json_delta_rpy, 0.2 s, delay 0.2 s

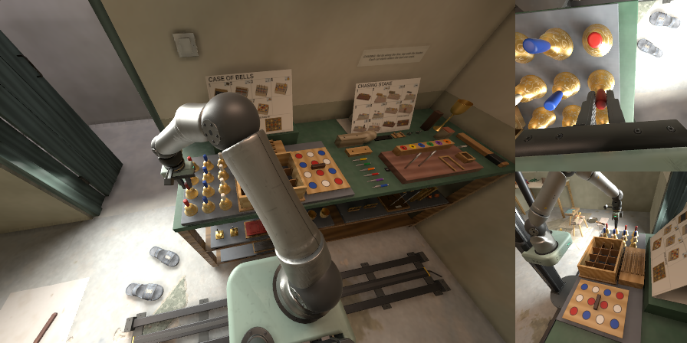R 473 355 99, 0 0 -100, 0 100 0, 16. Camera 8 136 703, 62 -12 -78, -18 -98 0

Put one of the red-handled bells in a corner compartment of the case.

{"arm": {"position": {"x": -4.1, "y": -11.4, "z": 41.4}, "grip": 0.00}}
